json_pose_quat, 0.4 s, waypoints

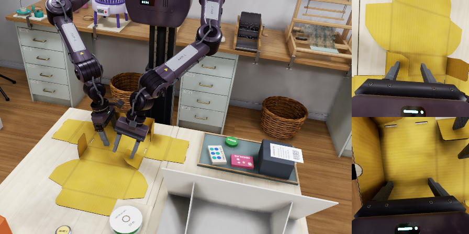R 520 -85 17, 1 26 -96, 100 -3 0, 96. L 634 3 43, 30 -24 -92, -4 -97 23, 56. Base. Camera 1446 263 804, -81 -8 -57, -15 99 8
{"right": {"position": [0.520, -0.085, 0.017], "rotation": [0.092, -0.713, -0.689, -0.096], "gripper": 0.096}, "left": {"position": [0.634, 0.003, 0.043], "rotation": [0.119, 0.981, -0.003, 0.153], "gripper": 0.056}, "base": [0.000, 0.000, 0.000]}

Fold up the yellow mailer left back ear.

{"right": {"position": [0.518, -0.085, 0.001], "rotation": [0.093, -0.713, -0.689, -0.092]}, "left": {"position": [0.642, 0.041, 0.055], "rotation": [0.078, 0.986, -0.008, 0.146]}}
